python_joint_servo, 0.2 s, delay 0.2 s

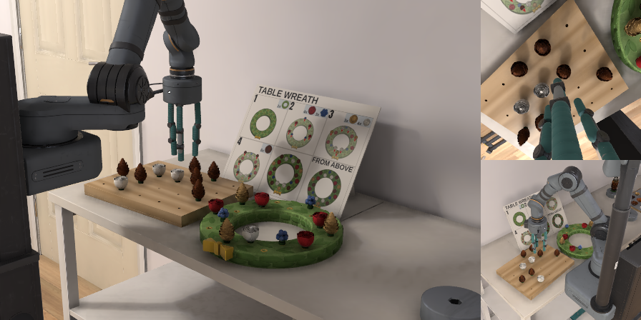R joints 42 -69 31 113 -11 43 8, 481 50 127, -1 0 -100, 14 -99 0, 49. Torso joints 784. Camera -645 -1271 649, 68 67 -30, 70 -71 1
arm.servo_j([0.736, -1.205, 0.542, 1.967, -0.192, 0.744, 0.133])
arm.gripper.move(0.049)
torso.move(0.784)

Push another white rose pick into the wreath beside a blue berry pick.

arm.servo_j([0.651, -1.187, 0.632, 1.884, -0.182, 0.727, 0.200])
